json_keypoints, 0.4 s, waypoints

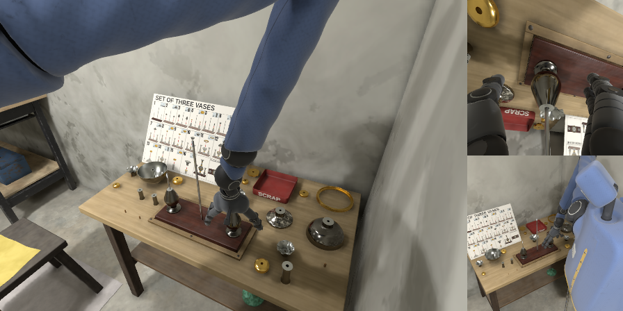R 144 -755 805, 20 -19 -96, 76 65 3, 152, tips 0 -90 177, 15 90 178, -15 91 178. Base. Camera -375 -378 1493, 67 -50 -54, -61 -79 -2
{"arm": {"points": [120.3, -732.0, 920.4, 78.7, -811.0, 802.7, 209.6, -699.1, 807.4], "thumb": [0.0, -90.1, 177.2], "index": [15.2, 90.0, 178.3], "middle": [-15.2, 90.8, 178.1]}, "base": [0.0, 0.0, 0.000]}

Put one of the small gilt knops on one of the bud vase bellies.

{"arm": {"points": [112.0, -695.4, 941.2, 79.8, -766.3, 823.8, 192.0, -670.5, 827.9], "thumb": [0.0, -74.9, 176.5], "index": [15.2, 72.1, 177.9], "middle": [-15.2, 71.3, 177.9]}}
